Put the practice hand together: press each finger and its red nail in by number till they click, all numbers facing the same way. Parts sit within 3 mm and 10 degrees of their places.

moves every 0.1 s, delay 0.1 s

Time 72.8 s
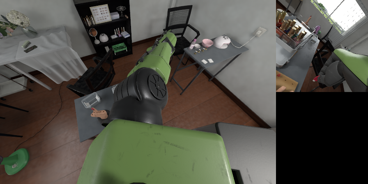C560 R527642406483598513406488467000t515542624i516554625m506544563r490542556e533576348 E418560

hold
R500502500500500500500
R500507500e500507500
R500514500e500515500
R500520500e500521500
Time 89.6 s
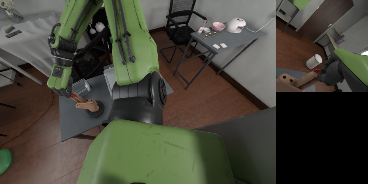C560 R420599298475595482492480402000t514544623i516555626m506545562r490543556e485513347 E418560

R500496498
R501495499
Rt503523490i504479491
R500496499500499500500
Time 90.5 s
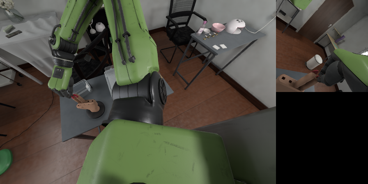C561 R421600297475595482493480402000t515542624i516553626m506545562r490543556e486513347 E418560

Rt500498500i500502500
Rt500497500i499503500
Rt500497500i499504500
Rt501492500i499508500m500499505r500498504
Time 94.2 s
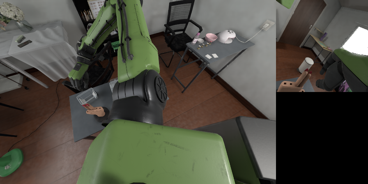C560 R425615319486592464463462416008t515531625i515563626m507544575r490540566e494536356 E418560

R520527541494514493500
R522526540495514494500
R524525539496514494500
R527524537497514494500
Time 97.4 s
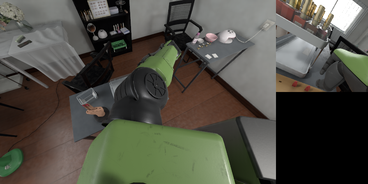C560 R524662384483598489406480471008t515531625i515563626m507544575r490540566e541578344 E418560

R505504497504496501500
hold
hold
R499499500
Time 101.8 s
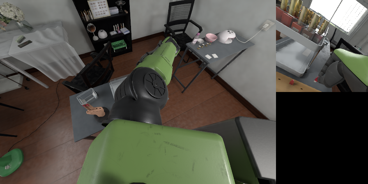C561 R523653388486598487407483466000t515541624i516553625m507544563r490542556e538574347 E418560

R516499516511502502500
R521514510511506501500
R518518506508506500500
R510512503505504499500
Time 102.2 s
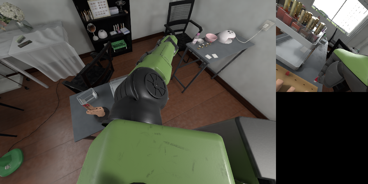C560 R528650395485599499407486465000t515541624i516553625m507544563r490542556e537576347 E418560

R503504501
hold
hold
hold
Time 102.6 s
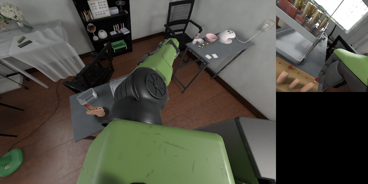C560 R531653396486599504406488468000t515541624i516553625m507544563r490542556e539577346 E418560

hold
R500504500
R500508499501501499500
R500510499
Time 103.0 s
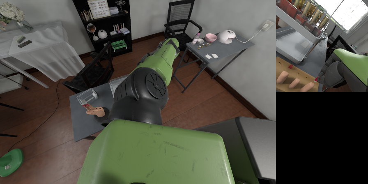C560 R531653396486599504406488468000t515541624i516553625m507544563r490542556e539577346 E418560

R500508499502501499500
R501507499
R500504499501501499500
R501505499
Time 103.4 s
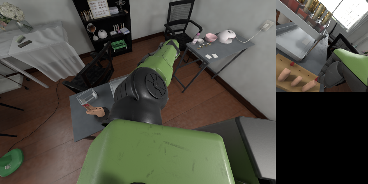C560 R531657396488599507405490469000t515541624i516553625m507544563r490542556e540578345 E418560

R501504500501500499500
R500504500501500500500
R500503500501501500500
hold
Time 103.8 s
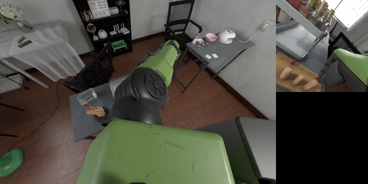C561 R531659396489599508405491469000t515541624i516553625m507544563r490542556e540578345 E418560

hold
hold
R499501500t503519492i503482492m500501500r500501500
Rt503521492i504480491
R500501500t503521491
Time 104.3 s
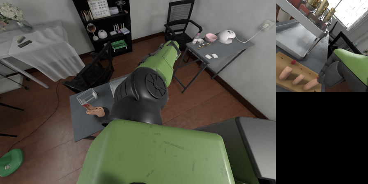C560 R531660396489599508405492470000t515541624i517553625m507544563r490542556e540578344 E418560

Ri502479490
R501502500
R501503500501500499500t504520491
R501505501502501499500
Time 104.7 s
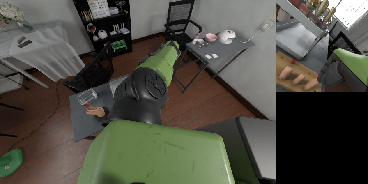C560 R531660396489599508405492470000t515541624i516553625m507545563r490543556e540578345 E418560

R501508500502501499500
R502508500
R501506500
R500503501499500501500
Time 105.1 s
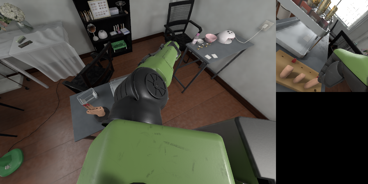C560 R532661397490599511405494471000t514542623i516553625m507545563r490543556e541579345 E418560

R499500500498500501500
R499500500
R499500500499499500500t503520491i504479490m500500499
hold
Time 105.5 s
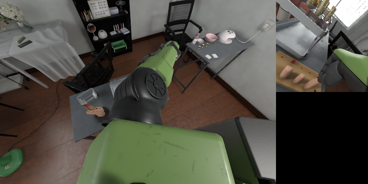C560 R532660396489599509405492471000t515542623i516553625m507545563r490543556e540579344 E418560

hold
R500499500t503520492i504480491
R500497499t502518493i503481492
R500495499499500500500i503482492
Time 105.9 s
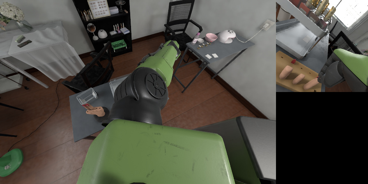C560 R532659396489599509405492470000t515541623i516553625m507545562r490543556e540578345 E418560

R500494499t502517493i503483493
R500496500499499501500i501484493
Rt502517493
hold
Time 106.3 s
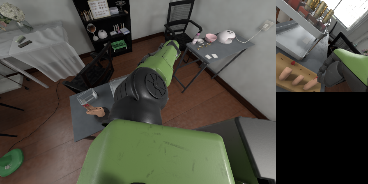C560 R532658396488599507405491470000t515541624i520552625m507545562r490543556e540578345 E418560

Rt504516493i503485493
hold
hold
hold
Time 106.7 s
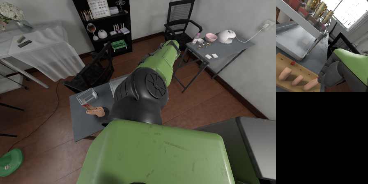C560 R531658396488599507405491469000t514541624i517552625m507545562r490543556e540578345 E418560

hold
hold
R500503499i502486494
R500505499501501499500
R500504500
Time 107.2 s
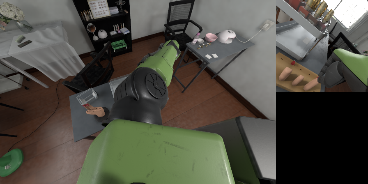C560 R531659396488599508405491470000t514541624i516553625m507545562r490543556e540578345 E418560

R500502500
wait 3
Rt501509497i501493497
Rt500499500i500499500
Rt500498500i500501500
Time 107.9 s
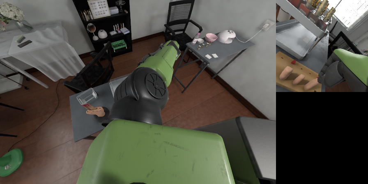C560 R532660396489599508405492470000t514541624i516553625m507545562r490543556e540578345 E418560

Rt500497500i499502500
Rt500497500i499504500
hold
Rt501498500i500503500m500500502r500499502
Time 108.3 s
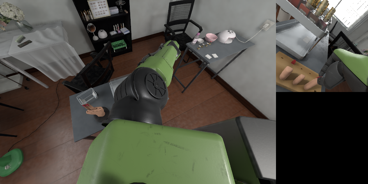C560 R532660396489599508405492470000t514537624i516555625m507545562r490543556e540578345 E418560

Rt501498500i500503500m500497504r500499505
Rm500500506r500499505
Rm500498505r500499506
Rt500499500m500500506r500499505
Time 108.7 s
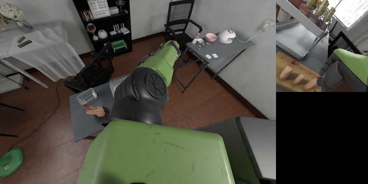C560 R532660396489599508405492470001t515535624i516559625m507543566r490542560e540578345 E418560

R500501500m499500505r500499504
R500501500501500500500m499501504
Rm500500502
Ri499501500m500500502
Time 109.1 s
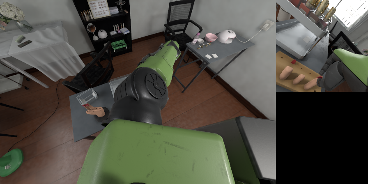C560 R532660396489599509405492470003t515534624i516560625m506544573r490541565e540578344 E418560

Rm500500501
hold
Rt500503500i500496500r500500501
hold
Rt500503500i500495500
Rt500503500i500495500
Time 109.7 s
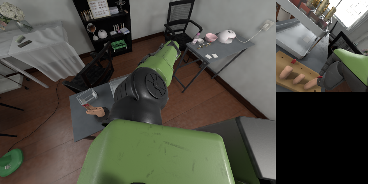C560 R532660396489599509405492470000t515536624i516558625m506543574r490541566e540579344 E418560

Ri500495500
Rt500503501i500495500
Rt500501501i500498500
Rt501505498i501493497m500500499r500500499
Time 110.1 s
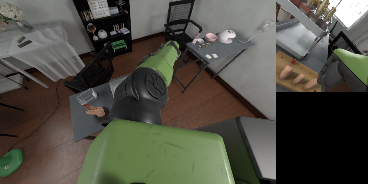C560 R532660396489599509405492470000t515538624i516554626m506543574r490541566e540579344 E418560

Rt502511495i503487495m500500497r500500497
Rt502516493i503483492
Rm500500497r500500497
Rt501516494i500484493m500500497r500500497
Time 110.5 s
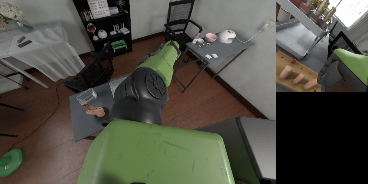C561 R532660396489599509405492470000t515539624i519551625m506544572r490541564e540578344 E418560

Rt501516494m500500497r500500497
Rt502516494m500500497r500500497
hold
Rt504516494m500500497r500501497
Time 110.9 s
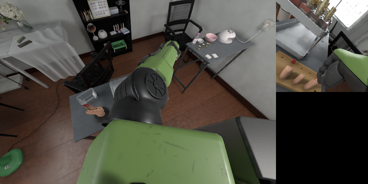C560 R532660396489599509405492470000t515539624i522550625m506544568r490541560e540579344 E418560

hold
Rt502508497i498492496m500500499r500500499
Rt499500500i500499500m500500502r500499502
Rt500499500i501501500
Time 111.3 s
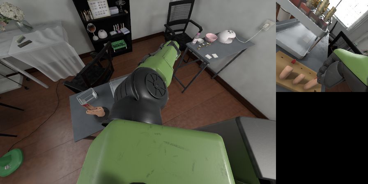C560 R532660396489599509405492470000t515539624i521551625m506544566r490541558e540579344 E418560

Rt500498500i501502500
Rt500497500i501503500
Rt500494500i500508500m500500502r500500502
Rt500495500i497508500m500500504r500500504
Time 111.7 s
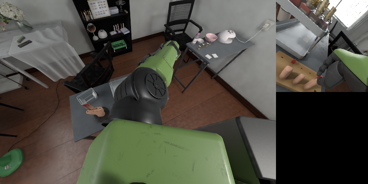C561 R532660396489599509405492470000t515536624i522554626m506544568r490540560e540579344 E418560

Rt500498500i495506500m500500505r500500504
Ri495503500m500500504r500500504
hold
Ri498500500
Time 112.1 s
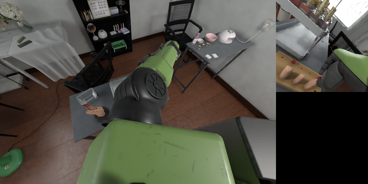C560 R532660396489599509405492470004t515533624i517561626m506543573r490540565e540578344 E418560

Ri499500500m500500501
R500499499501498499500i499500500
R500499499502494498500
R500499499502493497500
R499499500
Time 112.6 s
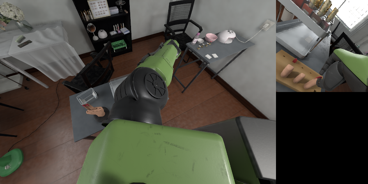C560 R532660396490599510407494465004t515533624i516561626m506543574r490540566e540577345 E418560

R500499500501499500500
hold
hold
hold
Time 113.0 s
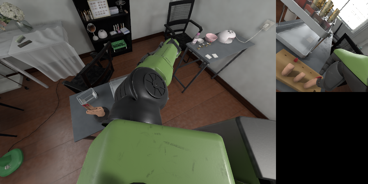C560 R532660396491599511407495463004t515533624i516561626m506543574r490540566e540576345 E418560

Rt500504500i500495500
hold
Rt500504500i500494500
Rt500504500i501494500
Ri501494499
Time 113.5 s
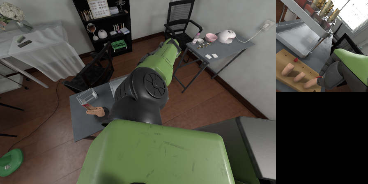C560 R532660396491599511407495463000t515536624i516556626m506543574r490540566e540576345 E418560

Rt500503500
Ri501495498
Rt501508497i501491497m500500498r500500499
Rt501513495i502486495m500500497r500500497
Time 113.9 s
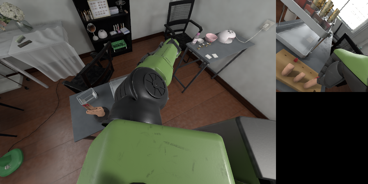C560 R532660396491599511407495463000t515538625i517553626m506543574r490540566e540576345 E418560

Rt502514494i503486494m500500497
Ri503486495m500500497r500500497
Rm500500497r500500497
Rm500500497
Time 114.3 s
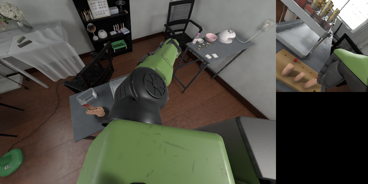C560 R532660396491599511407495463000t516539624i519551626m506544571r490540562e540576345 E418560

Ri500486494m500500497r500500497
Rt501516494i500484493m500500497
Rm500500497r500501497
Rt502517494m500500497
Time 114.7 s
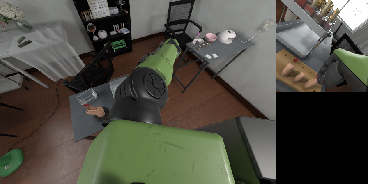C560 R532660396491599511407495463000t516539624i519551626m506544567r490540559e540576345 E418560

hold
Rm500501498r500501499
hold
R500498500499500500500
R500495500r499501499
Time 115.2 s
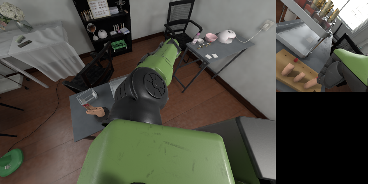C560 R532660396491599511407495463000t515539624i517551625m506545563r490542557e540576345 E418560

R500495500
hold
R499499500500500500500
hold
hold
